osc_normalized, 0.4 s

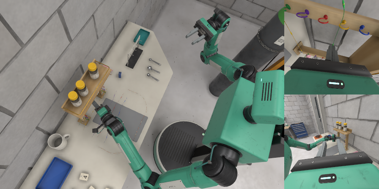R 429 -245 1305, 44 90 -7, 90 -43 7, 35. L 762 197 1026, 93 -36 -10, 11 2 99, 0. Base. Camera 425 449 2044, 10 -38 -92, -89 -45 9

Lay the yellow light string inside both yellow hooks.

[0.118, 0.193, -0.149, -0.172, -0.038, -0.029, 0.36, 0.030, 0.007, 0.054, 0.000, 0.000, 0.000, 0.95, 0.000, 0.000, 0.000]
